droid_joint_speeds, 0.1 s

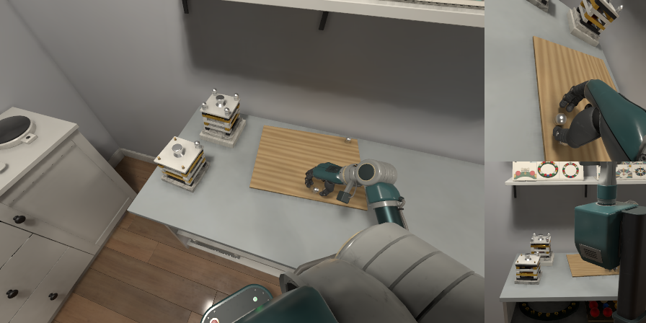R joints -27 24 42 112 60 -75 -41, 311 -424 40, -1 0 -100, 96 27 -1, 35, tips 15 22 125, 23 72 125, 6 72 125, -10 40 66, -21 39 60. Torso joints 760. Base. Head -26 54. Camera 116 -38 672, 53 -26 -81, -44 -90 0

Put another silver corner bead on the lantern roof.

[0.01, 0.00, -0.01, -0.03, 0.00, 0.02, -0.02, 0.63, 0.000, 0.000, 0.000, 0.000, 0.000, 0.000, 0.000, 0.000, 0.000, 0.000, 0.000, 0.000, 0.000, 0.000, 0.000, 0.000, 0.000, 0.000, 0.00, 0.00, 0.00]
